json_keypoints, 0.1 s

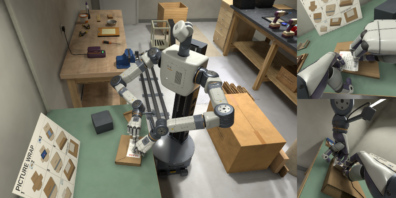R 600 80 932, 55 37 -75, 63 42 66, 0, tips 15 42 124, 24 53 125, 7 53 124, -10 42 56, -22 41 51. L 611 140 904, -14 -13 -98, -94 34 9, 30, tips 16 -16 107, 16 -77 106, 6 -44 74, -10 -41 66, -21 -39 60. Camera 1162 614 1900, -60 -48 -64, -65 76 4
{"right": {"points": [534.9, 36.4, 1022.4, 594.1, 76.2, 925.4, 606.6, 84.6, 938.5], "thumb": [15.0, 42.3, 123.5], "index": [23.9, 53.0, 125.2], "middle": [6.7, 52.8, 124.5], "ring": [-10.0, 42.4, 56.1], "little": [-21.8, 41.4, 50.7]}, "left": {"points": [627.9, 155.7, 1021.5, 587.9, 148.6, 905.8, 634.5, 131.6, 901.5], "thumb": [15.6, -15.5, 107.0], "index": [16.2, -76.8, 106.4], "middle": [6.4, -43.7, 74.0], "ring": [-10.3, -40.6, 65.9], "little": [-21.5, -38.7, 59.9]}}

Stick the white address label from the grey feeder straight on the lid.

{"right": {"points": [535.4, 36.7, 1022.0, 594.5, 76.6, 924.9, 607.1, 84.9, 938.1], "thumb": [15.6, 57.6, 117.6], "index": [22.0, 46.6, 122.4], "middle": [5.7, 45.8, 121.4], "ring": [-10.1, 42.6, 55.9], "little": [-21.2, 41.0, 51.6]}, "left": {"points": [643.5, 167.5, 1017.9, 602.1, 160.2, 902.6, 650.2, 142.9, 897.9], "thumb": [15.6, -14.9, 106.5], "index": [15.4, -79.5, 108.4], "middle": [6.4, -43.7, 74.1], "ring": [-10.4, -40.6, 66.0], "little": [-20.9, -38.7, 60.1]}}
